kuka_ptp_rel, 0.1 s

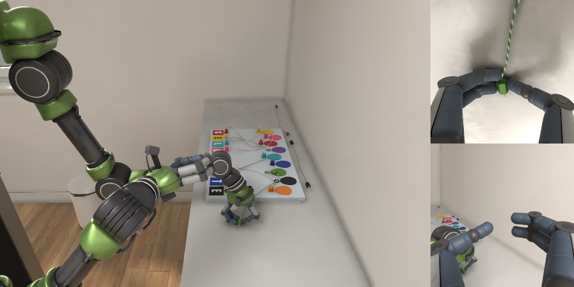R joints -15 0 137 60 -73 34, 518 36 1245, 82 55 13, 49 -81 32, 25, tips 0 -22 129, 12 21 130, -12 21 131. L joints 4 13 92 16 -69 160, 606 225 861, -3 -5 -100, 96 -28 -1, 10, tips 0 16 129, 12 -9 131, -12 -14 131. Torso joints 648. Base. Camera 557 -569 1629, -3 87 -50, 100 2 -3

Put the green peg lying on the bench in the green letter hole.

R: GRIP(25.3)
L: GRIP(7.9)
L: SET_index({index_x 0.0, index_y 1.2, index_z 0.0})
